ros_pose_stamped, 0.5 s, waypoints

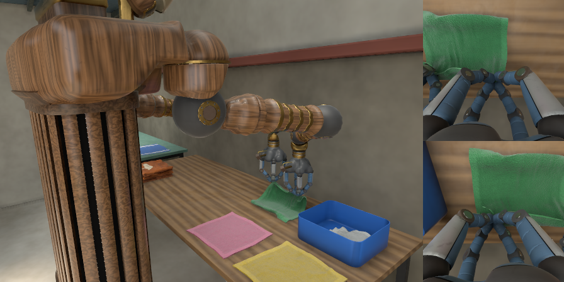R 808 -42 94, 0 0 -100, 77 64 0, 2, tips 0 -11 175, 10 -1 173, 1 10 174, -11 -2 174. L 823 118 116, 0 0 -100, -64 77 0, 4, tips 0 15 175, 10 2 172, -1 -9 172, -13 -2 175. Base. Camera -314 -770 649, 62 76 -22, 77 -64 -4
right_pose: {position: {x: 0.8077, y: -0.0416, z: 0.0939}, orientation: {x: -0.425, y: -0.905, z: -0.001, w: 0.001}}
right_gripper: {position: 0.0016}
right_thumb: {thumb_x: 0.0000, thumb_y: -0.0107, thumb_z: 0.1747}
right_index: {index_x: 0.0098, index_y: -0.0008, index_z: 0.1732}
right_middle: {middle_x: 0.0015, middle_y: 0.0105, middle_z: 0.1740}
right_ring: {ring_x: -0.0112, ring_y: -0.0022, ring_z: 0.1744}
left_pose: {position: {x: 0.8230, y: 0.1180, z: 0.1163}, orientation: {x: 0.340, y: -0.941, z: 0.001, w: 0.001}}
left_gripper: {position: 0.0044}
left_thumb: {thumb_x: 0.0000, thumb_y: 0.0150, thumb_z: 0.1754}
left_index: {index_x: 0.0098, index_y: 0.0016, index_z: 0.1719}
left_middle: {middle_x: -0.0011, middle_y: -0.0091, middle_z: 0.1720}
left_ring: {ring_x: -0.0130, ring_y: -0.0016, ring_z: 0.1746}
base: {forward: 0.0000, left: 0.0000, turn_left: 0.000}

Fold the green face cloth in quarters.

right_pose: {position: {x: 0.7913, y: -0.0389, z: 0.0861}, orientation: {x: -0.425, y: -0.905, z: -0.002, w: -0.001}}
right_gripper: {position: 0.0000}
right_thumb: {thumb_x: 0.0000, thumb_y: 0.0001, thumb_z: 0.1680}
right_index: {index_x: -0.0070, index_y: 0.0002, index_z: 0.1620}
right_middle: {middle_x: -0.0003, middle_y: -0.0085, middle_z: 0.1610}
right_ring: {ring_x: 0.0087, ring_y: -0.0003, ring_z: 0.1612}
left_pose: {position: {x: 0.8016, y: 0.1201, z: 0.1078}, orientation: {x: 0.339, y: -0.941, z: 0.000, w: 0.000}}
left_gripper: {position: 0.0000}
left_thumb: {thumb_x: 0.0000, thumb_y: 0.0025, thumb_z: 0.1675}
left_index: {index_x: -0.0040, index_y: -0.0002, index_z: 0.1627}
left_middle: {middle_x: -0.0005, middle_y: 0.0049, middle_z: 0.1628}
left_ring: {ring_x: 0.0055, ring_y: -0.0002, ring_z: 0.1625}
